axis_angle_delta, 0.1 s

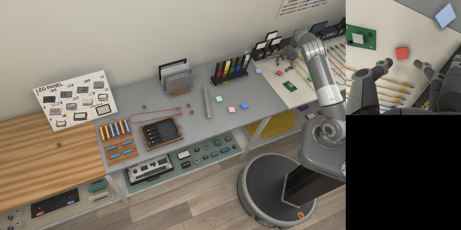R 327 -616 68, 1 -1 -100, 89 -46 1, 56, tips 0 -40 176, 30 124 157, 0 39 179, -30 124 157. Base. Camera 571 852 1334, 22 -50 -84, -92 -40 0

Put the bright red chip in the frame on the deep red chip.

position: -0.2 0.0 -1.3; rotation: 0.02 0.01 -1.00 0.5; gripper: 5.6; thumb: 0.0 -0.1 0.0; index: 0.0 0.0 0.0; middle: 0.0 0.0 0.0; ring: 0.0 0.0 0.0
base: 0.0 0.0 0.0
